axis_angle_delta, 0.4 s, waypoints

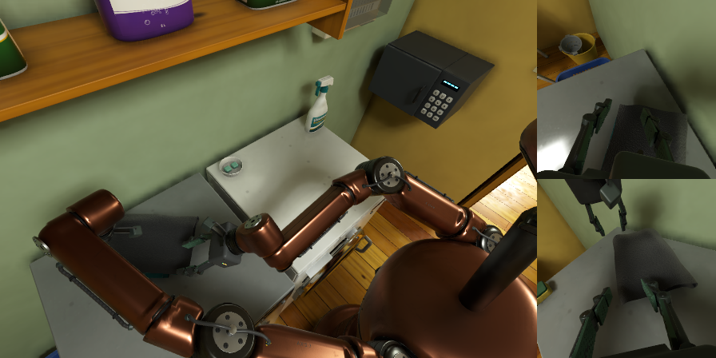R 646 441 117, 50 57 -65, 76 -65 1, 65. L 803 636 121, 26 35 -90, 76 -65 -3, 65. Camera 330 475 842, 42 -43 -80, -65 -76 7

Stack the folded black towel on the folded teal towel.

right position: -3.1 -4.4 -4.6; rotation: 0.72 -0.69 -0.10 16.7
left position: -0.1 0.0 -0.1; rotation: -0.50 -0.86 -0.03 0.4
